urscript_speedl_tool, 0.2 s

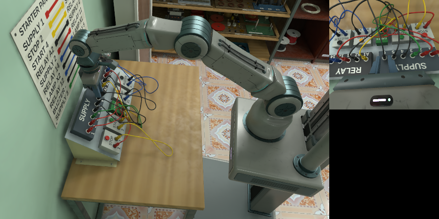R -215 721 674, 8 100 0, -6 1 -100, 21. Base. Camera 1692, 4 77 64, 100 -6 0

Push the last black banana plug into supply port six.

speedl(in_tool([0.038, -0.001, -0.182, 0.00, 0.00, 0.00]), a=5)
rq_move(207)
set_base([0.000, 0.000, 0.00])
